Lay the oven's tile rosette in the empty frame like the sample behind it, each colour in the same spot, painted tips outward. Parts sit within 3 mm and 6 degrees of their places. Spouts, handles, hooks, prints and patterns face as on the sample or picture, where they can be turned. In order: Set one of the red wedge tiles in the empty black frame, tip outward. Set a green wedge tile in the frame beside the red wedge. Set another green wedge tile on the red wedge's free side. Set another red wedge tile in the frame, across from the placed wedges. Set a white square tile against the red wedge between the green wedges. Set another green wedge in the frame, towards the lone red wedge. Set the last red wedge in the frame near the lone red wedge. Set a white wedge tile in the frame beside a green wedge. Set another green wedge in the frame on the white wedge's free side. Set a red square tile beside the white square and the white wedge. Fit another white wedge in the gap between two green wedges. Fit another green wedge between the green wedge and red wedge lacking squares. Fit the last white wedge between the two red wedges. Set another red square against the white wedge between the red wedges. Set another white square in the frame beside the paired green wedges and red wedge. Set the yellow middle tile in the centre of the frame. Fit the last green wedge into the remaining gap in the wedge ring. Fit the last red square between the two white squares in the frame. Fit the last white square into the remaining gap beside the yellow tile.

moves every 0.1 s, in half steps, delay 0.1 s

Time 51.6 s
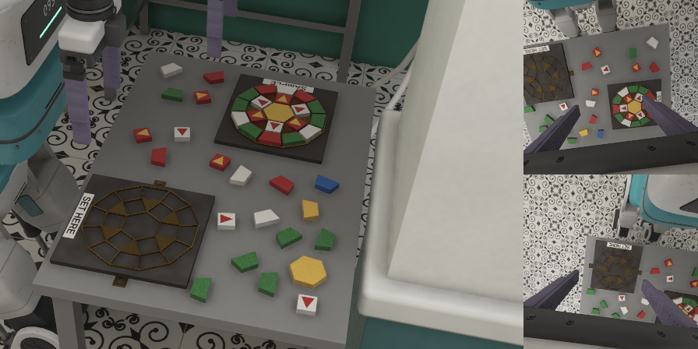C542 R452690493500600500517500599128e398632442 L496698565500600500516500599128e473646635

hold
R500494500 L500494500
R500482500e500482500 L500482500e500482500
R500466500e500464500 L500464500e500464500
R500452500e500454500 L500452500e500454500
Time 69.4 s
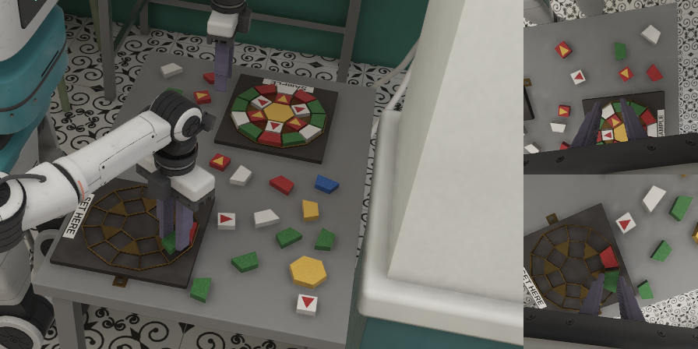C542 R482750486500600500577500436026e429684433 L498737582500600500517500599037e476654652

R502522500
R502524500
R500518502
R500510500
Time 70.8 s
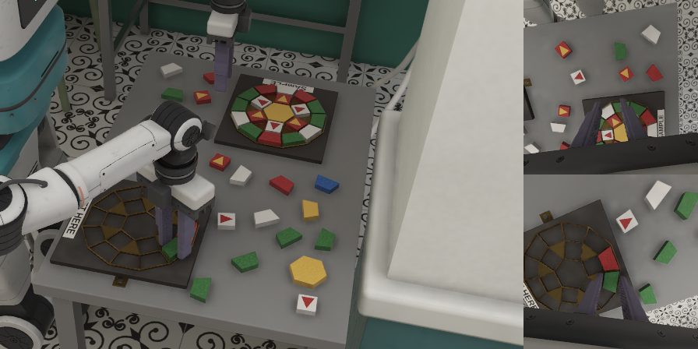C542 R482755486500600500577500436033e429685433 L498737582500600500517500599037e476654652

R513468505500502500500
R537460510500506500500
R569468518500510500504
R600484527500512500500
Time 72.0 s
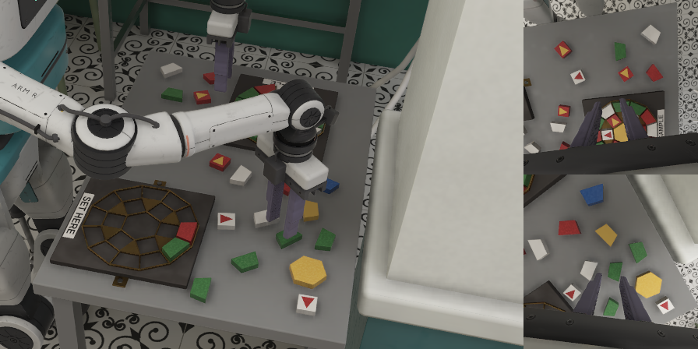C542 R529752499499600500561501421037e460682472 L498737582500600500517500599037e476654652

R504504500
hold
hold
R502514500500502500500
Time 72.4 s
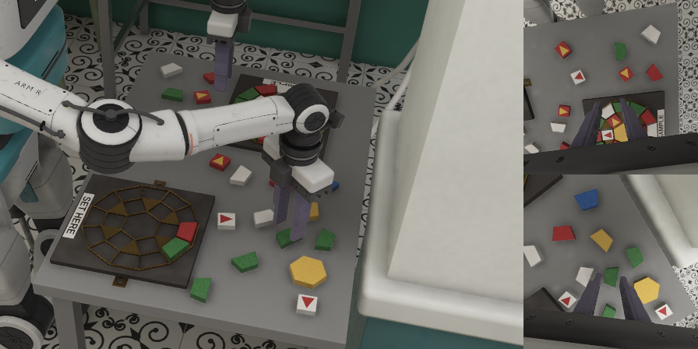C542 R530753499500600500561500421037e460682472 L498737582500600500517500599037e476654652

R502526500
R500524500500502500500
R500516500500502500483
hold
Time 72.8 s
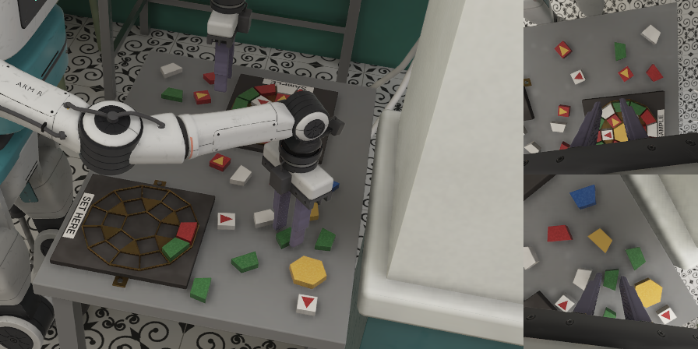C542 R531757499500600500560500420037e460684473 L498737582500600500517500599037e476654652

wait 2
R500500500
hold
R500498500500500500491
R500482500
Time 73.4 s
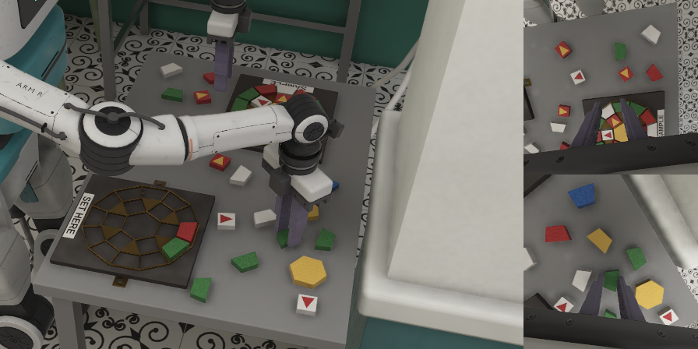C542 R531757499500600500560500420026e460684473 L498737582500600500517500599037e476654652

R496464500500496500500
R478454505500480500500
R453456508500462500500
R421470511500438500500
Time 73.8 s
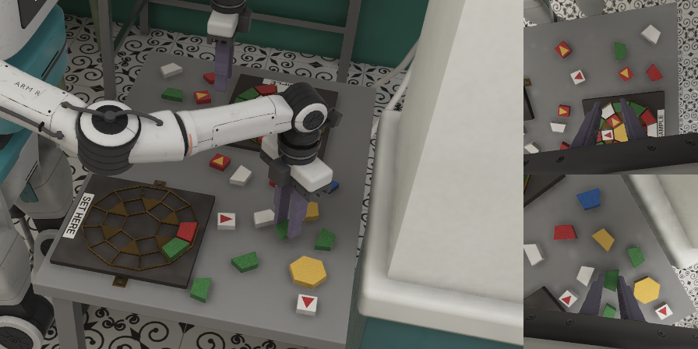C542 R529751499500600500565500424026e460682470 L498737582500600500517500599037e476654652

R395486514500416502500
R381498518498404504500
R379504518498404504500
R387510517500412504500
